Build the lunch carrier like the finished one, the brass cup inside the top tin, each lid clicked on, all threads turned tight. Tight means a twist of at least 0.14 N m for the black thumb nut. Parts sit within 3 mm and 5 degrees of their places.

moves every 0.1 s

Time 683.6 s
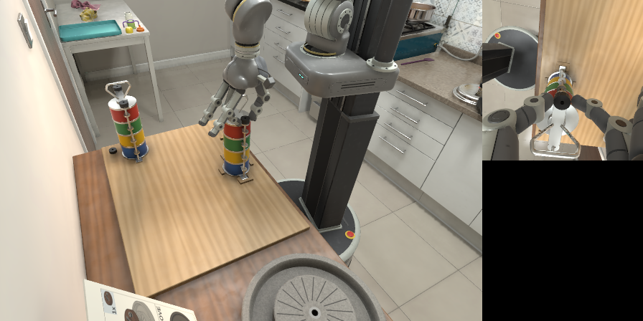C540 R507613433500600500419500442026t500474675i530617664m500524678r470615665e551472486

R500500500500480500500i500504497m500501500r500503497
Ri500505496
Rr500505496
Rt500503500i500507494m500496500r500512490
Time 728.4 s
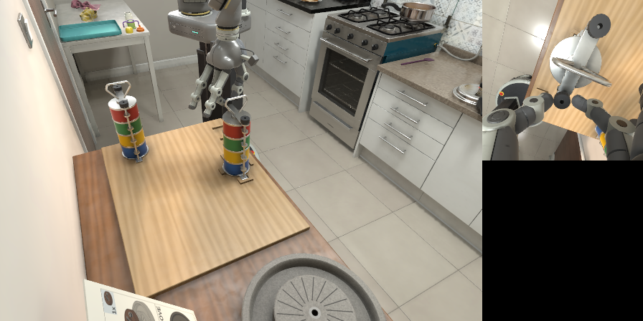C540 R495611459500600500439500421028t500473675i530615665m500524678r470616664e465500544

R500500500500447500500i500507494m500501500r500507495
R500500500500459500500i500508494m500499500r500506495
R500500500500481500500t500503499i500503498m500494498r500502498
R500500501500508500500t500508498i500495504m500486496r500497502
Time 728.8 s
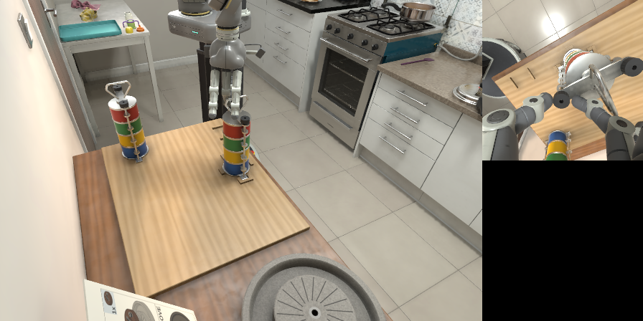C540 R495611459500600500492500400026t500473675i530624658m500523677r470622659e461501542

R500500501500535500500t500513496i500493506m500480493r500494505
R500500500500550500500t500512496i500492506r500493506e509499502
R500499500500554500500t500513496i500492506m500482493r500494504
R499499501500554500500i500492506r500495503
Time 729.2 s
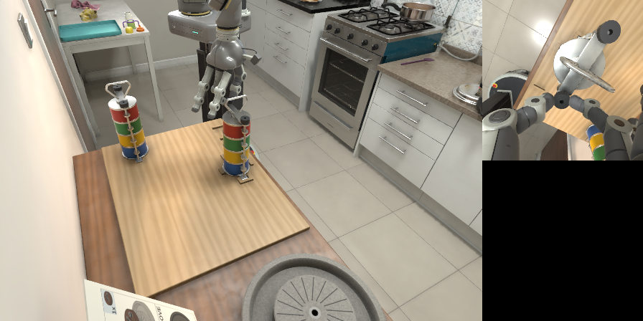C540 R495611459500600500433500426020t500476675i530614665m500519676r470612667e464500543

R500500501500553500500i500492505r500496503
R500500501500553500500i500492505r500493504
R500499501500554500500i500493504r500494504
R500499501500554500500i500493504r500497502
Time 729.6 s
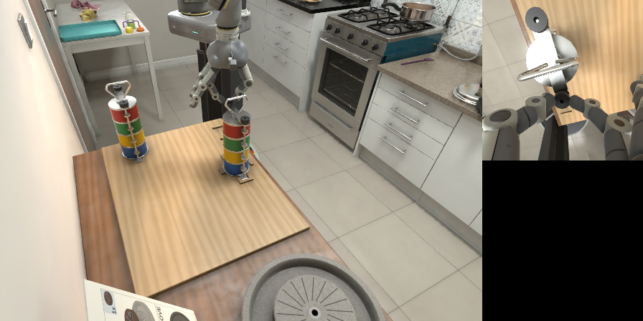C540 R495611459500600500400500499020t500476675i530605672m500519676r470605672e471499545

R500500501500554500500i500494503r500497502
R500500500500541500500t500506498i500499501m500491497r500498501
R500500500500518500500t500500499i500504498m500499500r500500499
R500500500500491500500t500498500m500501500r500502499
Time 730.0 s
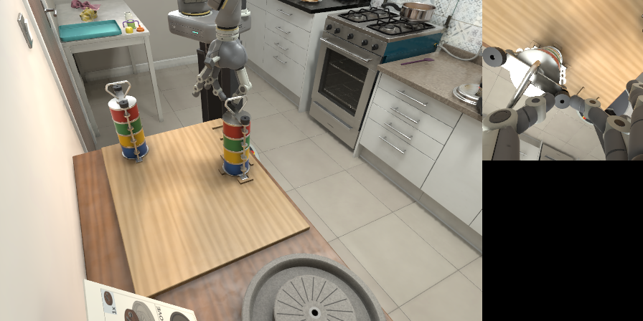C540 R495611459500600500416500554021t500476675i530602673m500520677r470603673e475499546

R500500500500465500500t500498500m500501500
R500500500499451500500
R499500499499447500500
R500499500500446500500
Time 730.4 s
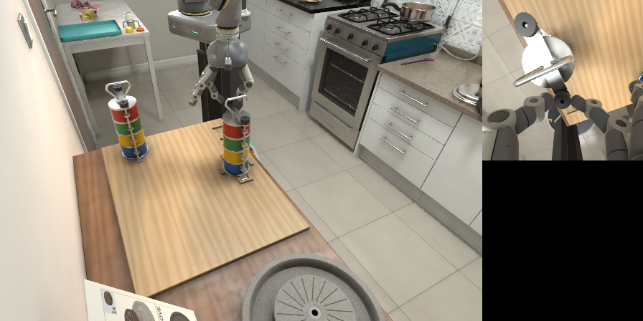C540 R495611459500600499400500492025t500474675i530604672m500522677r470605672e471499545

R500499500500446500500
R500500500500447500500
R500500500500447500500
R500500500500447500500
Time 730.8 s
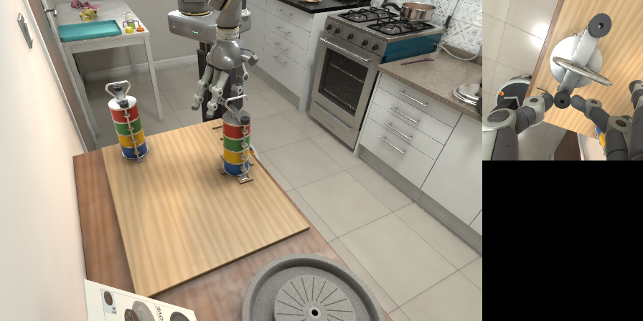C540 R495611459500600499439500421025t500474675i530604672m500522677r470605672e465500544

R500500500500447500500m500499499
R500500500500459500500t500499501i500520485m500501501r500519485
R500500500500481500500t500504499i500517488m500493498r500517487
R500500500500509500500t500509497i500506495m500485495r500509493
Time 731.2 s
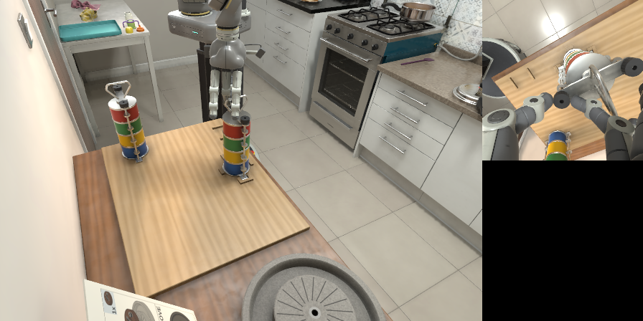C540 R495611459500600499492499400024t500474675i530618662m500521677r470618663e461501543

R500500500501535500500t500513496i500493505m500481493r500494505e505499501
R500499501501549500500r500492506
R499500501500554500500t500513496i500492505m500482493r500492506
R500500501500554500500i500492505r500494504
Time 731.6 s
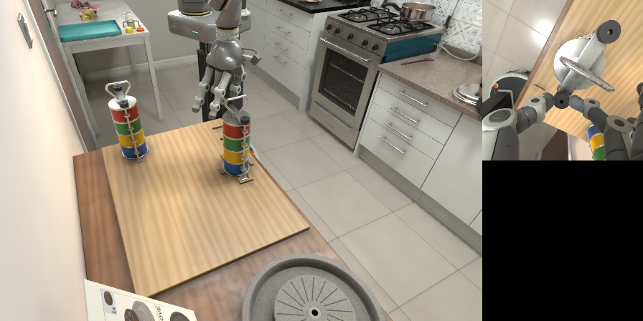C540 R495611459500600500433500426020t500476675i530611667m500519676r470610669e465500543

R500499501500553500500i500492505
R500499501500553500500i500492505m500481493r500501499
R500499501500553500500i500492505
R500499501500554500500
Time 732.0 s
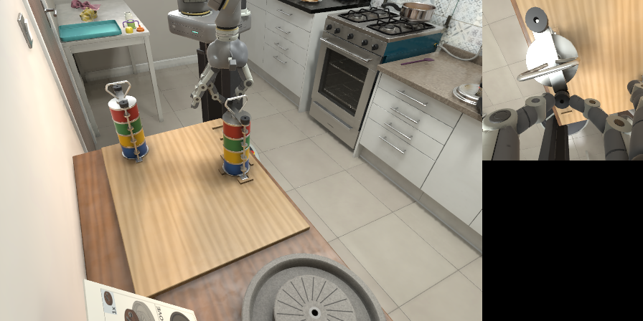C540 R495611459500600500400500499020t500476675i530601674m500520677r470603673e471499545

R500500501500554500500
R500500501500541500500t500506498i500499500m500490497r500503498
R500499500500518500500t500501500i500502498m500500501r500501500
R500500500500491500500t500499500m500501500
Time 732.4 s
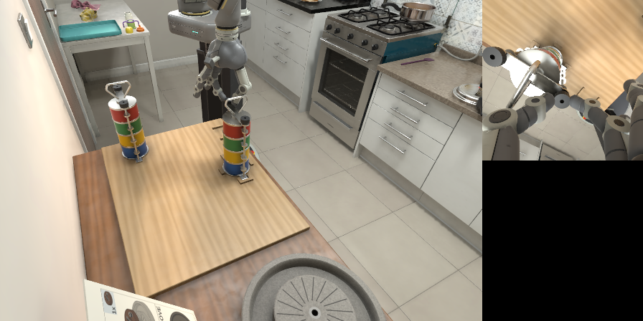C540 R495611459501600500416500554021t500476675i530598675m500520677r470602674e475499546

R500500500500466500500t500498500i500503499m500501500
R500500500500451500500m500501499
R500500499499446500500i500502499
R500500499499446500500i500502499m500501500r500502499
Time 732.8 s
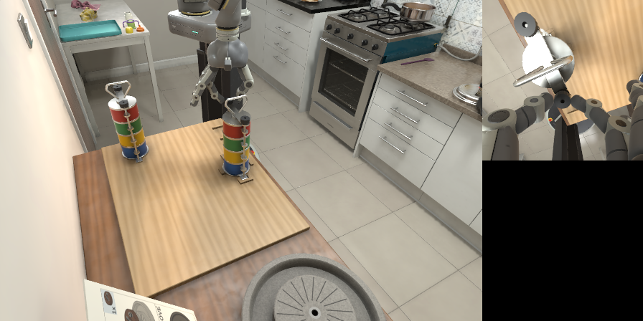C540 R495611459500600500400500492025t500474675i530602673m500522677r470603673e471499545

R500499500500446500500m500501500
R500500500500446500500r500502499e483503495
R499500500500447500500i500502499r500502499
R499500500500447500500t500499500i500511493m500501500r500509494
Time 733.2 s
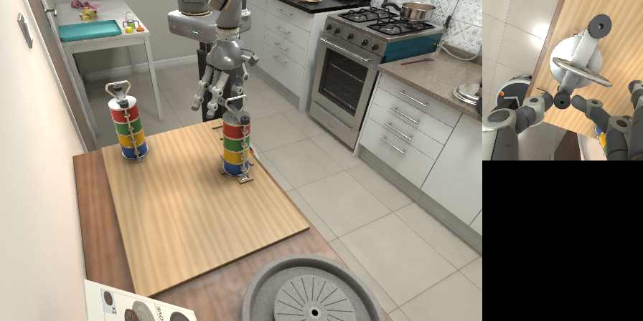C540 R495611459500600500439500421026t500474675i530604672m500523677r470606672e464500543

R501500500500447500500i500513491r500512491
R501500500500459500500
R499500500500481500500i500507494m500501501r500509493
Ri500505496r500505496
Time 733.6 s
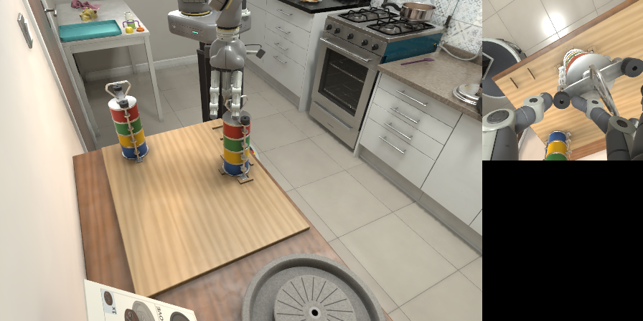C540 R495611459500600500492500400028t500473675i530617663m500524677r470615665e460501542

Ri500504497m500502501r500506495
Rm500501500
Ri500505496m500499500r500508493
Rt500503499i500502499m500493498r500506495
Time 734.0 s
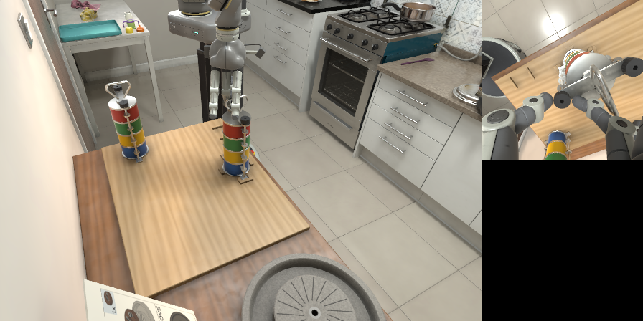C540 R495611459500600500492500400028t500473675i530623658m500524678r470620661e460501542

R501500500500513500500t500508498i500496503m500486496r500501499
R500500501500534500500t500513496i500493506m500479492r500495504
R500499501500549500500t500512496i500492506r500491507
R500499501500553500500t500513496i500492506m500481493r500492506
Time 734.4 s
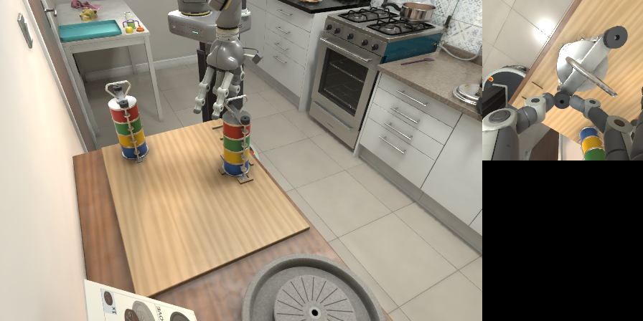C540 R495611459500600500441500419020t500476675i530616665m500520677r470616665e463500543

R500499501500554500500i500492506r500492506
R500499501500554500500i500492505r500492505
R500500501500553500500i500492505r500492505
R500500501500553500500
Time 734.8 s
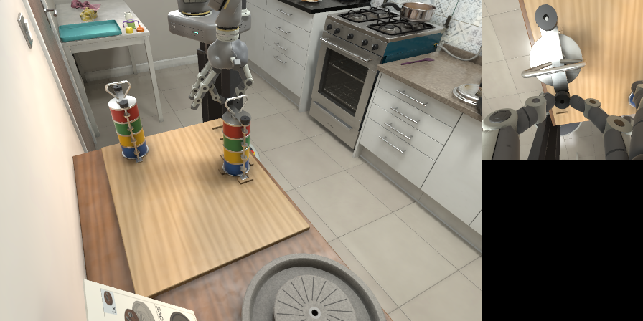C540 R495611459500600500401500489020t500477675i530606671m500520677r470606671e470499545

R500499501500554500500i500493504m500480492r500494503
R500499501500553500500e511499503
R500499501500540500500t500506498i500498501m500490496r500499501
R500500500500519500500t500500499i500504498m500499500r500504498
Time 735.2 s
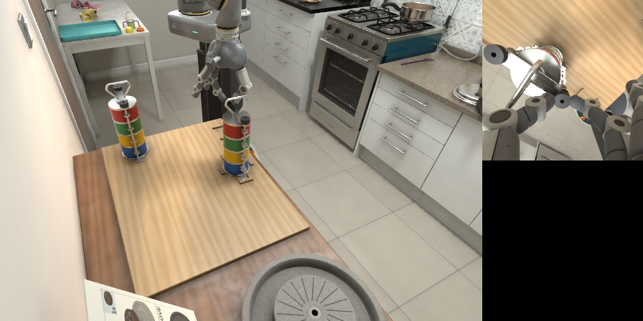C540 R495611459500600500415500553021t500476675i530601674m500520677r470603673e475499546

R500500500500492500500t500499500m500501500
R500500500500465500500t500498500m500502500
R500500500500450500500
R499500500500447500500
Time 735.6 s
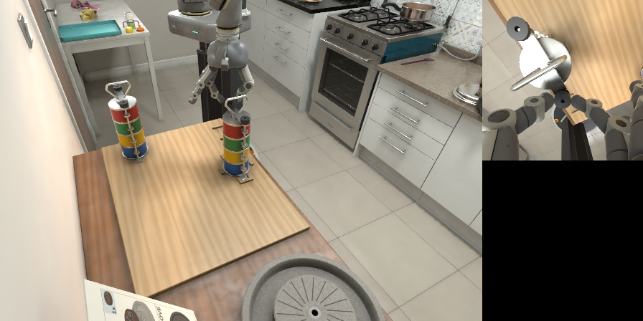C540 R495611459500600500400500502025t500474675i530605672m500523677r470606671e472499545

R499499500500447500500t500501500
R500499500500446500500t500501500
R500500500500446500500t500499500i500507495m500501500r500507495
R500500500500447500500i500508494r500508495
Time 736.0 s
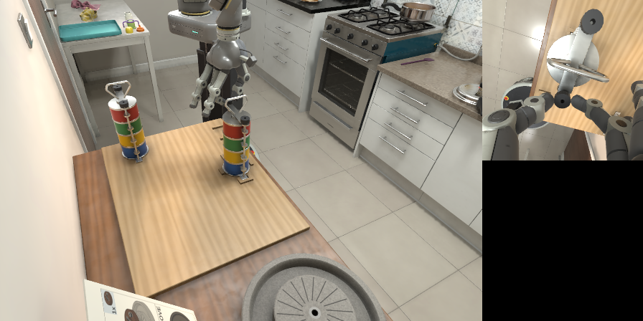C540 R495611459500600500431500427026t500474675i530608670m500523677r470609669e466500544

R500500500500447499500m500501500
R500500500500447499500t500499501i500508494m500501501r500508494
R500500500500460500500t500499501i500513490r500511491
R500500500500481500500t500503500i500509493m500494499r500508493
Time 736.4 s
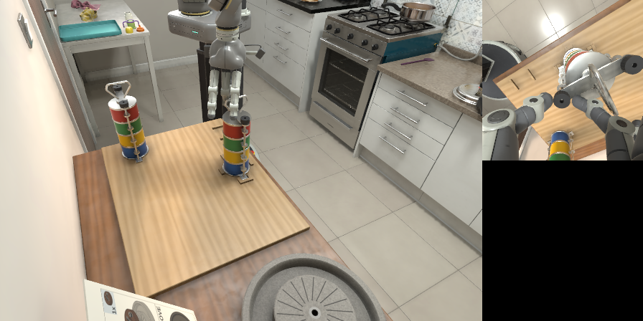C540 R495611459500600500491500400028t500473676i530621660m500524678r470620661e461501542

R501500500500508500500t500502500i500507494m500497500r500507494
R499500500500535500500t500503499i500502498m500495498r500502498
R499499500500550500500t500508498i500495504m500488496r500495504
R500500501500553500500t500513496i500493506m500481493r500493506
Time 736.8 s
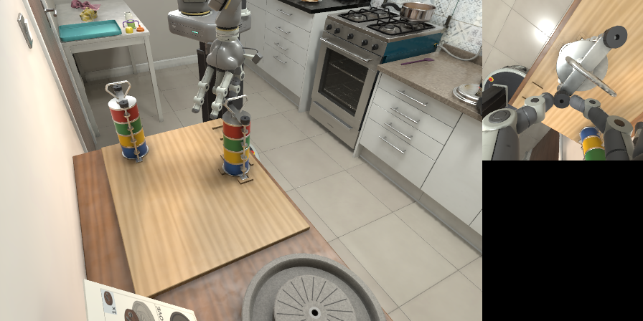C540 R495611459500600500441500419021t500475675i530621660m500520677r470621660e464500543

R500500501500553500500t500514496i500492506m500481493r500492506e510499503
R500499501500554500500i500492506m500481493r500492506
R500499500500554500500t500513495i500492506r500492506
R500499501500553500500i500492505r500492505
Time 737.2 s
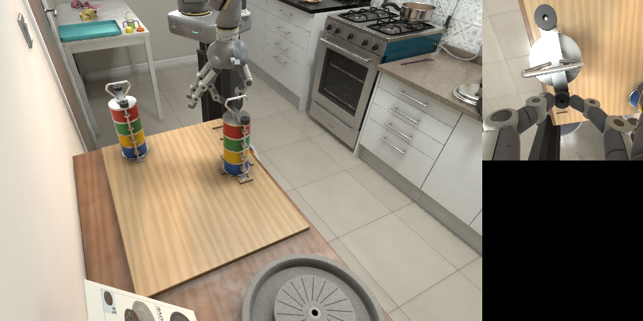C540 R495611459500600500401500489020t500477675i530612667m500520677r470611667e469499545

R500499501500553500500t500512496i500492505m500482493r500492505
R500500501500554500500t500511497i500492505m500483494r500492505
R500500500500541500500t500505498i500498501m500491497r500499501
R500499500500518500500t500500499i500504497m500499500r500504497
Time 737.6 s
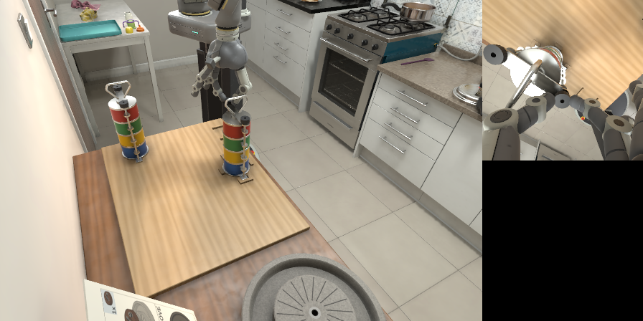C540 R495611459500600500415500553021t500476675i530604671m500520677r470605672e475499546

R500500500500491500500t500499500m500501500
R500500500500465500500t500498500m500502500
R500500500500451500500t500498500i500502499m500502500r500502499
R499500500499447500500
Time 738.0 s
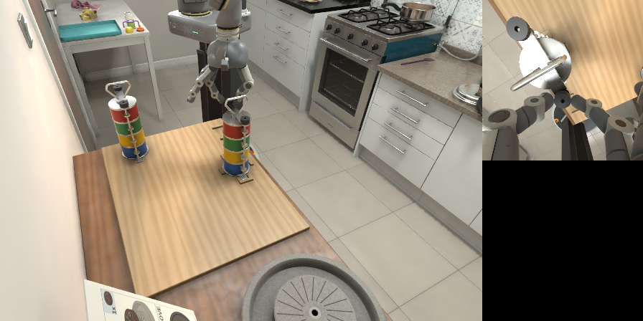C540 R495611459500600500400500502026t500474675i530610668m500523678r470610668e472499545

R500500500500447500500
R500499500500446500500i500505497m500501500r500505497
R500500499500446500500t500499500i500509494m500502500r500509494
R500500500500447500500i500509494r500509493
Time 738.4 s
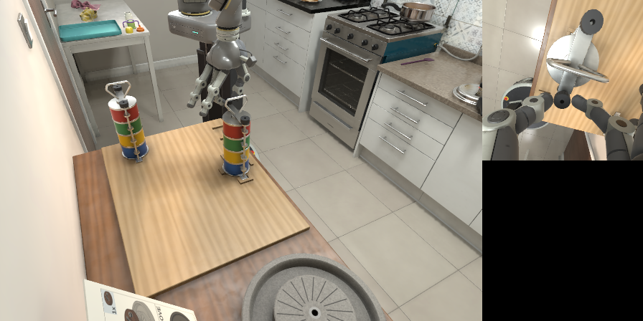C540 R495611459500600500431500427028t500473675i530616664m500524678r470617664e466500544

R500500500500447500500i500508494r500507494
R500500500500447500500i500505496m500501500r500506495
R500500500500459500500i500504496m500499500r500505495
R500500500500481500500t500504499i500501499m500493498r500501499
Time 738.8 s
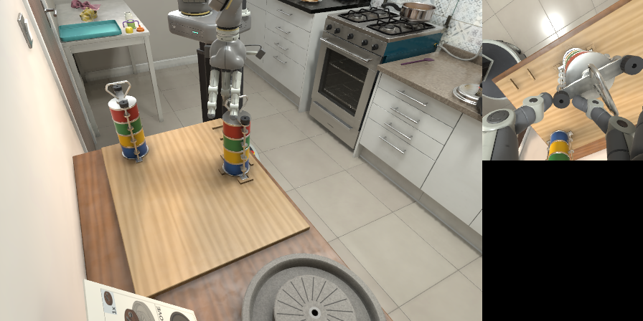C540 R495611459500600499492499400028t500473675i530622659m500524678r470623658e461501542

R500500501501509500500t500509498i500497502m500486496r500495504
R500500501501535500500t500514496i500494505m500480493r500492506e505499501
R500500500500550500500i500493506r500492506
R499499501500553500500t500513496i500494504m500481493r500492506
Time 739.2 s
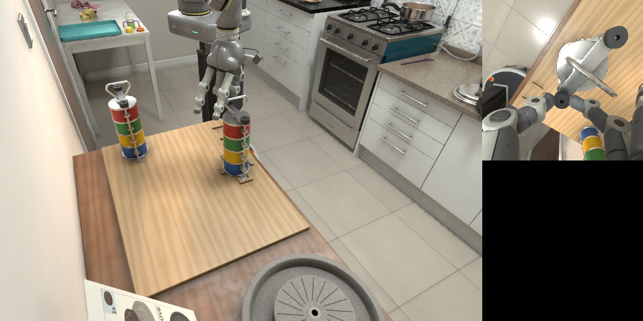C540 R495611459500600500441500419020t500476675i530614666m500519676r470615664e463500543

R500499501500553500500i500495503r500492505
R500500501500554500500i500495503r500492505
R500500501500554500500i500493504r500492505
R500500501500553500500i500492505r500492505
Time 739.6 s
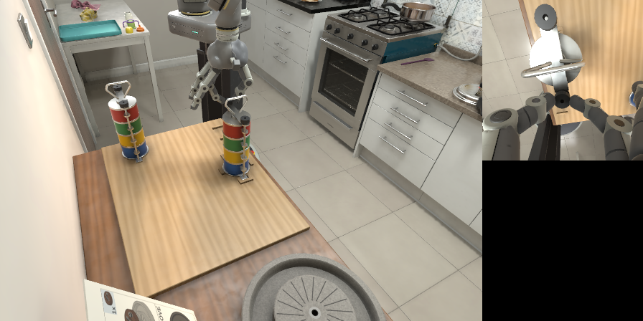C540 R495611459500600500401500489020t500477675i530606671m500520677r470606670e469499545

R500499501500553500500i500493504r500492504
R500499501500553500500i500494503r500492504
R500500501500541500500t500506498i500499500m500490497r500498501
R500500500500519500500t500501500i500504498m500500501r500505498
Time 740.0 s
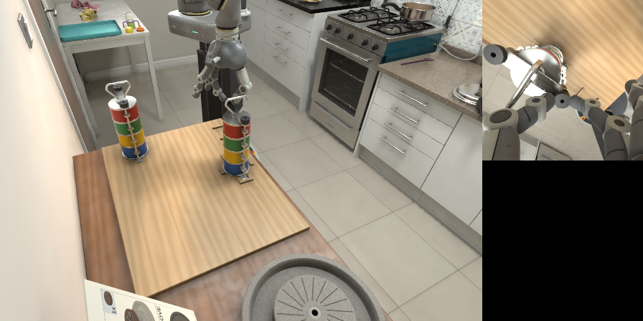C540 R495611459501600500415500553021t500476675i530600674m500520677r470599674e475499546

R500500500500492501500t500499500m500501500
R500500500500465501500t500498500m500502500
R500500500500450500500m500501499
R499500499500446499500
